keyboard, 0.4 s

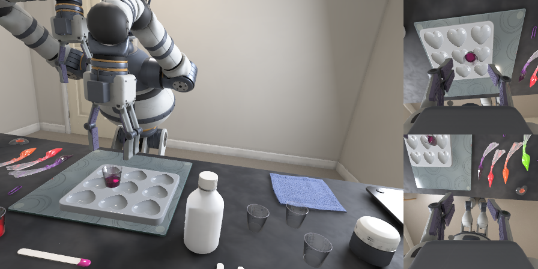R -326 87 655, 12 99 -12, -99 13 10, 71. L -168 196 457, 0 100 0, -98 0 22, 73. Camera 307, 3 32 95, 100 -9 0

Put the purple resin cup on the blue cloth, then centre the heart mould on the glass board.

L> f26 s1 x7
